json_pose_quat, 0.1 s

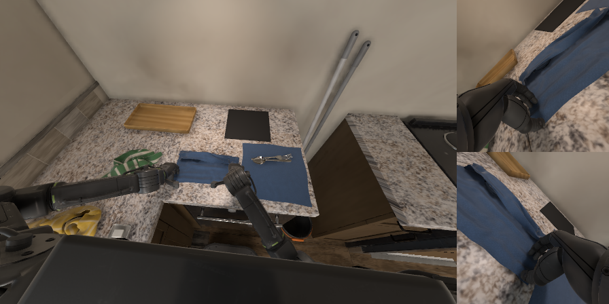R 424 21 931, 1 0 -100, 100 8 1, 29, tips 12 18 105, 18 60 105, 3 60 105, -11 61 102, -23 63 92. L 401 271 932, 1 0 -100, -100 -5 -1, 29, tips 12 -19 105, 18 -60 105, 4 -61 106, -10 -61 102, -23 -63 92. Base. Head 6 54. Camera 125 10 1542, 58 6 -81, 10 -100 0
{"right": {"position": [0.424, 0.021, 0.931], "rotation": [0.004, 0.679, 0.734, 0.004], "gripper": 0.029, "thumb": [0.012, 0.018, 0.105], "index": [0.018, 0.060, 0.105], "middle": [0.003, 0.060, 0.105], "ring": [-0.011, 0.061, 0.102], "little": [-0.023, 0.063, 0.092]}, "left": {"position": [0.401, 0.271, 0.932], "rotation": [0.003, -0.724, 0.690, -0.005], "gripper": 0.029, "thumb": [0.012, -0.019, 0.105], "index": [0.018, -0.060, 0.105], "middle": [0.004, -0.061, 0.106], "ring": [-0.010, -0.061, 0.102], "little": [-0.023, -0.063, 0.092]}, "base": [0.000, 0.000, 0.000], "head": [0.100, 0.948]}

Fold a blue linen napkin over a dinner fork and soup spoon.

{"right": {"position": [0.424, 0.021, 0.929], "rotation": [0.003, 0.679, 0.734, 0.005], "gripper": 0.030, "thumb": [0.013, 0.018, 0.105], "middle": [0.004, 0.060, 0.105]}, "left": {"position": [0.402, 0.271, 0.929], "thumb": [0.012, -0.018, 0.105]}}
